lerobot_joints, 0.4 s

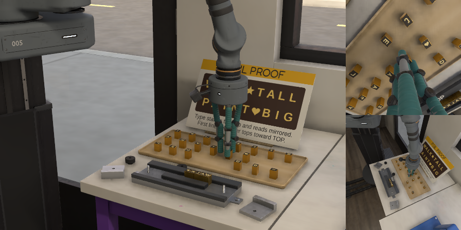R joints -38 -24 72 91 -6 19 -55, 368 437 29, 1 0 -100, 92 39 1, 21. Torso joints 867. Camera 1333 -431 587, -77 55 -34, 58 81 -1
{"j1.pos": -37.8, "j2.pos": -24.1, "j3.pos": 72.5, "j4.pos": 90.7, "j5.pos": -5.7, "j6.pos": 18.9, "j7.pos": -54.9, "grip.pos": 16, "t1.pos": 866.7}

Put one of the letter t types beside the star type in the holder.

{"j1.pos": -37.4, "j2.pos": -24.6, "j3.pos": 69.1, "j4.pos": 93.2, "j5.pos": -6.0, "j6.pos": 19.9, "j7.pos": -55.0, "grip.pos": 13, "t1.pos": 866.7}
